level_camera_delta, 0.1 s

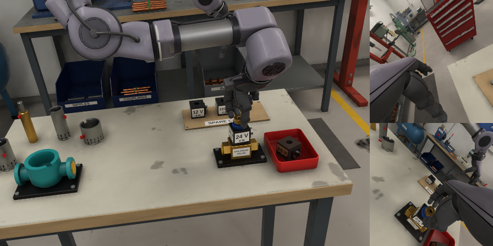R 92 469 745, 1 100 0, -32 1 95, 36, tips 15 21 124, 23 72 125, 5 72 125, -11 40 66, -27 37 60. L 138 455 1118, 0 100 0, -95 0 -30, 96, tips 15 12 123, 26 -105 124, 5 -106 125, -16 -106 122, -40 -102 103. Camera 589, -4 54 84, 100 8 0

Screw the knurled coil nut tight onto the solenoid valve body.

R501498501500466501501t500500500i500499500r500500499l500500500 L500500500500500500500
